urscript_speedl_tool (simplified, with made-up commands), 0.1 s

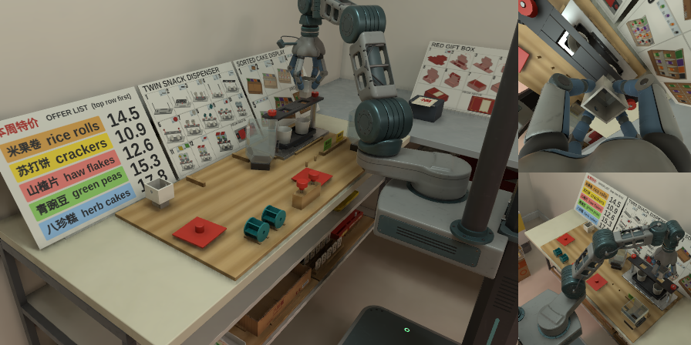R 172 391 1456, 0 100 -1, 59 1 81, 49, tips 0 -34 156, 32 0 156, 0 34 158, -31 0 156. Base. Camera 607, 1 45 89, 100 -2 0

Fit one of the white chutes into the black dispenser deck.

speedl(in_tool([0.020, 0.017, 0.034, -0.04, 0.03, 0.03]), a=5)
rq_move(200)
set_thumb([0.000, 0.000, 0.000])
set_index([0.000, 0.000, 0.000])
set_middle([0.000, 0.000, 0.000])
set_ring([0.000, 0.000, 0.000])
set_base([0.000, 0.000, 0.00])
